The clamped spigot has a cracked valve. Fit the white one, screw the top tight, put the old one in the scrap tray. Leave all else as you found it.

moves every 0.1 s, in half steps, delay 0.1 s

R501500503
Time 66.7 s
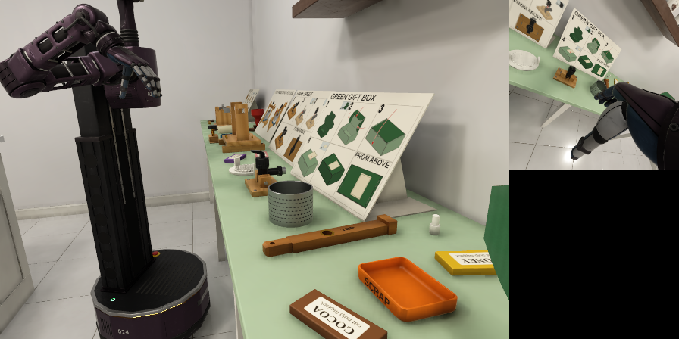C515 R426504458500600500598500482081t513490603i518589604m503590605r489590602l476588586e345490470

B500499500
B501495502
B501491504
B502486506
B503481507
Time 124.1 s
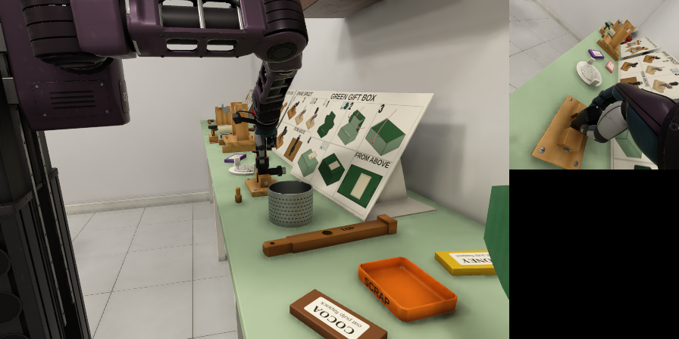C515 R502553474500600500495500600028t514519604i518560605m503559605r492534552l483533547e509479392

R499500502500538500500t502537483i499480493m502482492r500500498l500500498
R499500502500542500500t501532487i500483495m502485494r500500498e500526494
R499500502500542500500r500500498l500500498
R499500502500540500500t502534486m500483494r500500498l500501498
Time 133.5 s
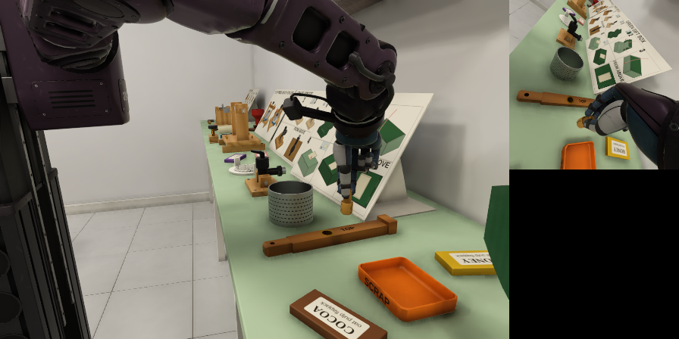C515 R535541366500600499533501595004t513530605i520545605m505548605r492535549l482534545e478477308

R555506425499506497500
R541510450499506497500
R523514479
R510516497
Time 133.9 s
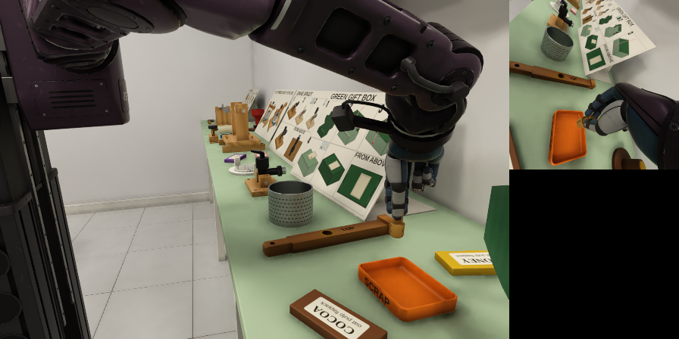C515 R546543350500600500537500593004t513530605i520545605m505548605r492535549l482534545e480479309

R502508505
hold
Rt498507498i499500500
hold
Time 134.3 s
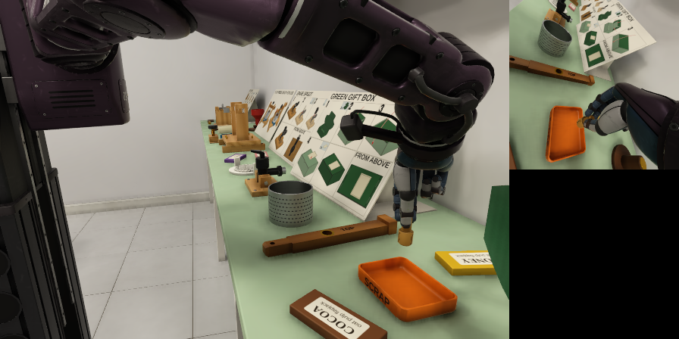C515 R548545350501600499538500593004t513530605i520545605m505548605r492535549l482534545e481479310

hold
hold
hold
R499498504
hold
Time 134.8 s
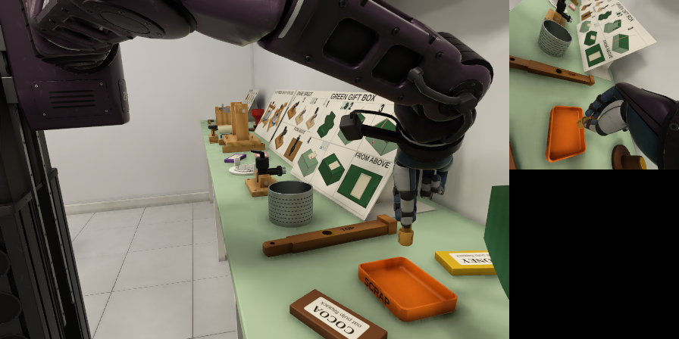C515 R548545350501600499538501593004t512530605i519545605m505548605r492535549l482534545e481479310

hold
hold
R496516499
R495536496
R495554496
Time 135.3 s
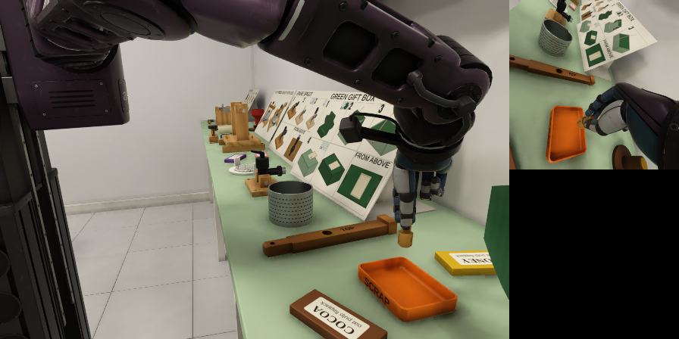C515 R547547350501600499538501593004t512530605i519545605m505548605r492535549l482534545e481480310

R497560497500500500500e516516513
R498560499
R497550501
R497538501500500500500
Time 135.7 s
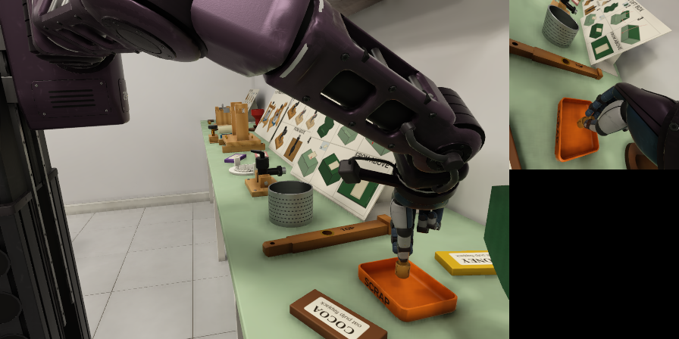C515 R547559349500600499537501593004t512530605i519545605m505548605r492535549l482534545e484483312

R499524502
R499512502
hold
hold
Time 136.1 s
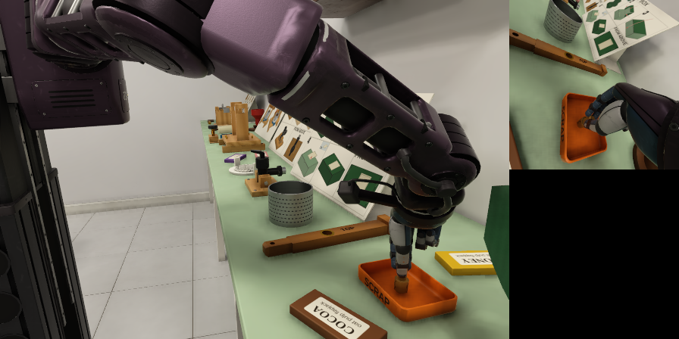C515 R547563349500600499537500593004t512530605i519545605m505548605r492535549l482534545e485486314

hold
R497496501500496500500t499505499i500499500m500496498
R497496501500492500500t500502500m500499500
R499496502500492500500t500499500i500501500m500501500
R499492502t500497500i500504500m500503500
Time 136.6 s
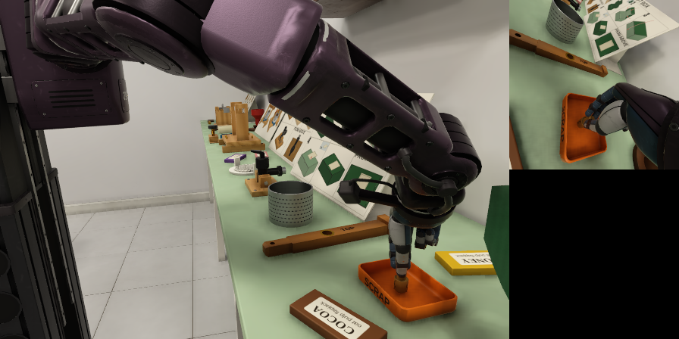C515 R547563349500600500535500594005t512529605i519545605m505549606r492535549l482534545e486486314

R499476502t500495500i500506500m500505500
R497458501500502500500t500483499i500519500m500517499r500500502l500499502
R495432502500504500500t500480499i500523500m500520499l501498502
R489414506500506500500t500484499i500518500l501498503
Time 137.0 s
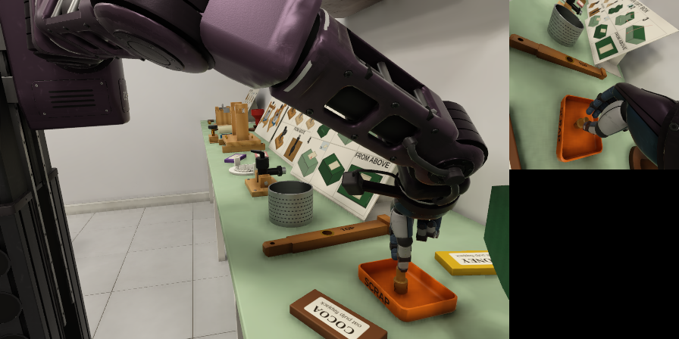C515 R547559349500600500534500594017t512523605i519552605m505555606r492535550l482534545e485484313

R478402511500506500500r500500502
R471402514m500502500
R464408516l500500501
R464416516t501500500i500501500r500500502
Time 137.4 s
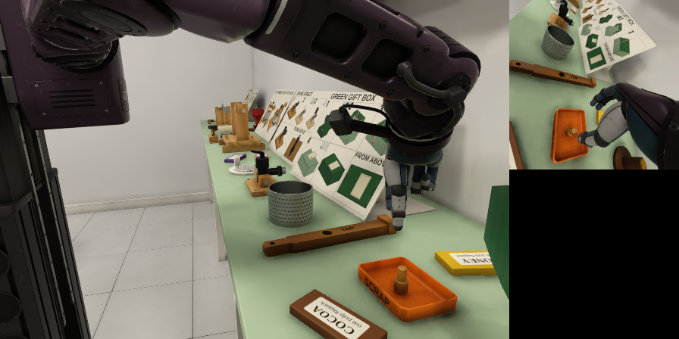C515 R544541351501600499537500593050t512508604i519570605m505571605r492535552l482532548e478479308

R471434512l500500501
R479454509
R489476506r500500501
Rl500501501
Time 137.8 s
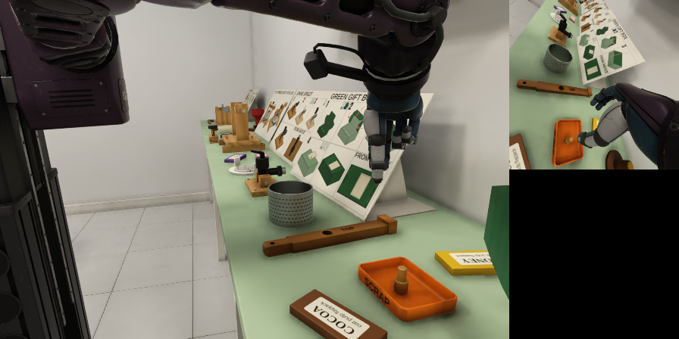C515 R538528353501600499537500593050t513508604i520570605m505571605r492535554l482532549e472477304

Rr500499501
hold
hold
hold
